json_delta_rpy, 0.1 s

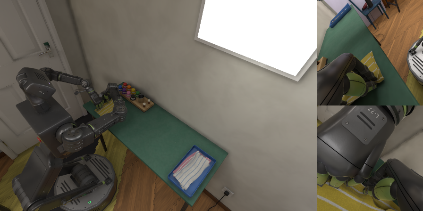R 467 162 17, 0 -5 -100, -6 100 -5, 0, tips 16 40 126, 22 51 126, 4 52 127, -13 47 122, -28 49 109. L 366 148 16, 0 -4 -100, 2 100 -4, 0, tips 15 -40 125, 22 -52 126, 4 -50 125, -12 -47 122, -28 -49 110. Base. Camera -56 -827 1076, 54 44 -72, 66 -75 5

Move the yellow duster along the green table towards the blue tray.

{"right": {"position": {"x": 0.2, "y": 0.1, "z": 0.6}, "thumb": {"thumb_x": -0.6, "thumb_y": -1.5, "thumb_z": 1.0}, "index": {"index_x": 0.5, "index_y": 1.0, "index_z": 0.3}}, "left": {"position": {"x": 0.2, "y": 0.1, "z": 0.8}, "thumb": {"thumb_x": -0.4, "thumb_y": 1.3, "thumb_z": 0.9}}}
